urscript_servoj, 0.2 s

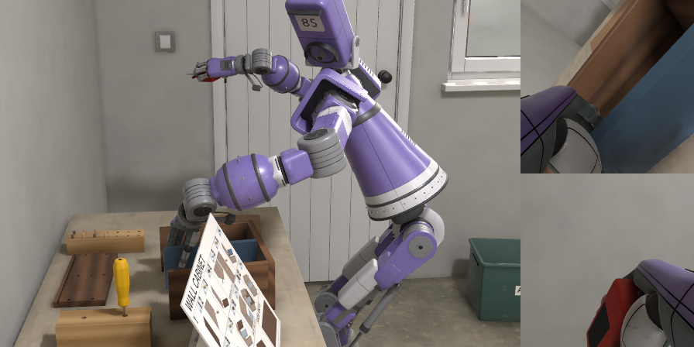R joints 76 65 -25 133 25 -75 -14, 557 -324 391, 67 -66 -34, 73 66 16, 33, tips -2 22 121, 24 65 124, 5 74 126, -14 67 122. L joints -30 85 41 82 131 -57 -104, 412 507 85, 25 10 -96, -37 93 0, 32, tips 15 -24 124, 21 -71 125, 4 -71 126, -12 -72 122. Torso joints 390. Base. Camera -65 2036 791, 17 -94 -29, -98 -18 -1
servoj([1.3324, 1.1327, -0.4395, 2.3138, 0.4340, -1.3041, -0.2489]) # right
rq_move(168) # right
set_thumb([-0.002, 0.022, 0.121]) # right
set_index([0.024, 0.065, 0.124]) # right
set_middle([0.005, 0.074, 0.126]) # right
set_ring([-0.014, 0.067, 0.122]) # right
servoj([-0.5231, 1.4768, 0.7196, 1.4361, 2.2896, -0.9928, -1.8208]) # left
rq_move(170) # left
set_thumb([0.015, -0.024, 0.124]) # left
set_index([0.021, -0.071, 0.125]) # left
set_middle([0.004, -0.071, 0.126]) # left
set_ring([-0.012, -0.072, 0.122]) # left
set_torso([0.390])
set_base([0.000, 0.000, 0.0000])

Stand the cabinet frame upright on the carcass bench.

servoj([1.3342, 1.1321, -0.4393, 2.3146, 0.4354, -1.3064, -0.2497]) # right
rq_move(207) # right
set_thumb([0.008, 0.070, 0.100]) # right
set_index([0.020, 0.042, 0.114]) # right
set_middle([0.004, 0.055, 0.120]) # right
set_ring([-0.012, 0.059, 0.119]) # right
servoj([-0.5230, 1.4750, 0.7212, 1.4368, 2.2877, -0.9944, -1.8197]) # left
rq_move(167) # left
set_index([0.021, -0.071, 0.126]) # left
set_middle([0.004, -0.070, 0.125]) # left
set_ring([-0.012, -0.070, 0.122]) # left
